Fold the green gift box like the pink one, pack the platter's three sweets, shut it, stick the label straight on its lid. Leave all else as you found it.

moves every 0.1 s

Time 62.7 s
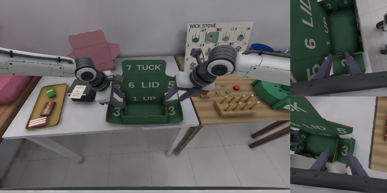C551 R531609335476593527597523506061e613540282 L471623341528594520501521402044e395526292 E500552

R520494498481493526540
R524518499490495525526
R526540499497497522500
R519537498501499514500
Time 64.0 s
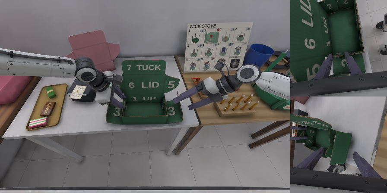C551 R543620334438578509579561508105e624553265 L471624341528594520501521402044e395527292 E500552

R498500500
hold
hold
R493510501
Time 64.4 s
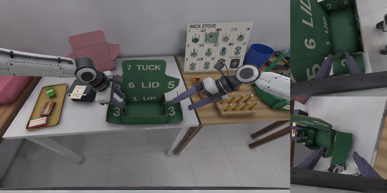C551 R543620334438578509579561508105e624553266 L471624341528594520501521402044e395527292 E500552

R486519502
R483522502
R484519503
R485509502500500501500
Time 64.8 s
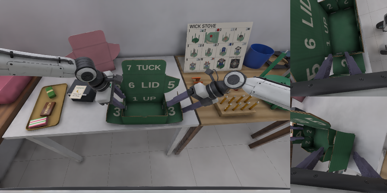C551 R536628335438578508579561508105e620557269 L471624341528594520501521402044e395527292 E500552

R485497500500499504500
R486487500500499508500
R485483499501499511500
R484483499501499512500
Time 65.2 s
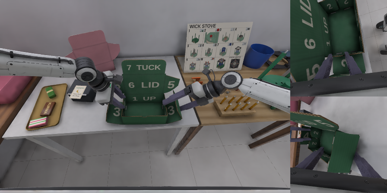C551 R531625335432573508573568509105e619559269 L471624341528594520501521402044e395527292 E500552

R484486499501498513500e500506497
R484490500501498513500
R486494500501499511460
R491497500500499507460
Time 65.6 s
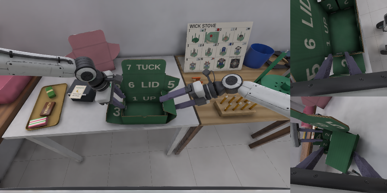C551 R524619334418557508558581512105e618562268 L471624341528594520501521402044e395526292 E500552

R496500500500500503460 L499506497
hold
R499501500500500500460
R500501500500499500467
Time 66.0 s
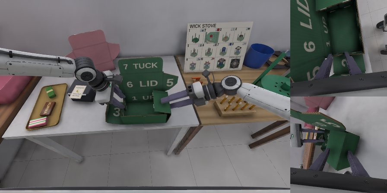C551 R523619334417555508556582512057e618563268 L471624341528594521501521402044e395526292 E500552

R500500500
hold
R499501500499501498500
R496503502498502487500
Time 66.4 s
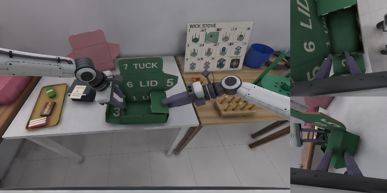C551 R523619334418556507557581512042e618563268 L471624341528594521501521402044e395526292 E500552

R495506503498502474500
R495507503498503469500
R496509502498504468500
R497513502498504468500
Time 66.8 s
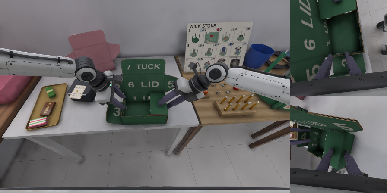C551 R521622335449586508586550506042e611552281 L471624341528594521501521402044e395526292 E500552

R498515502498503469487
R499517502497502471500e451485536
R501517501498502475476e452490529
R503514501499501483500
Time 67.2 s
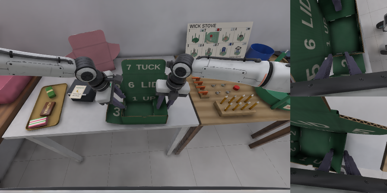C551 R521628336491599506600509502026e592546297 L471624341528594520501521402043e395526292 E500552

R502511499499500492490
R504512499499500497490
R506512499499500499491
R506511499
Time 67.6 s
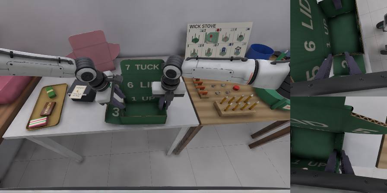C551 R522630336500600506600500501015e588546299 L471624341528594521501521402044e395527293 E500552

R507511499499500500493
R507510499499500499493
R507510499499501499494
R506509499499501499494
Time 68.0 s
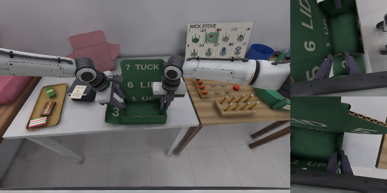C551 R523630336499600506600501501011e588546299 L471624341528594521501521402044e395527292 E500552

R506509499499500499495
hold
hold
hold
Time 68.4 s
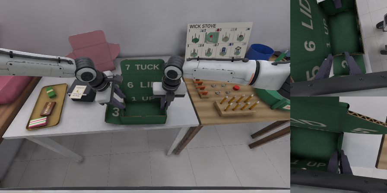C551 R523630336499600506600501502009e588546298 L471624341528594520501521402044e395527292 E500552

hold
hold
hold
hold
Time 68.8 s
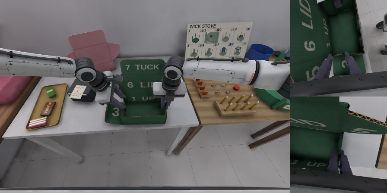C551 R523630336500600506600500502008e588546299 L471624341528594520501521402044e395527292 E500552

L499502498499500501526
L495484497498498501500
R505508499499501500500 L492464497496494499500
L492464494493484496500
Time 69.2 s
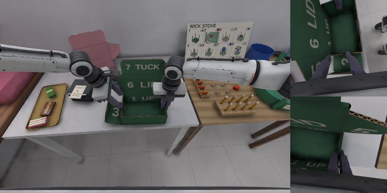C551 R523630336500600506600500502008e588546298 L469616340528594519506518402065e392523290 E500552

L491479490488473495500e489488489
L491488488485468494500e492490491
L492491489484467493535
L493492491485466492500
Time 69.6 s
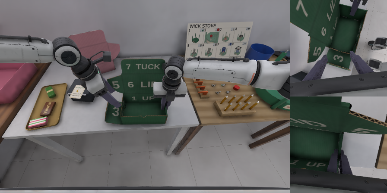C551 R523630336500600506600500502008e588546298 L465608335529595513549496413091e388519285 E500552

L494492494485466492500
L495492497485466491500e491498491
L495493500485466491500e493497492
L495494503485467491500
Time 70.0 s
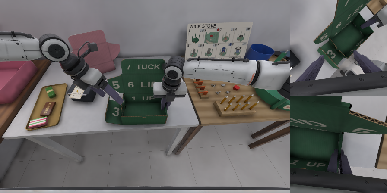C551 R523630336500600506600500502008e589546298 L463605333536593509583472453105e384519281 E500552

L495496504486468490500
L492507503489475489500
L487521501492483487500
L482536499496492484500
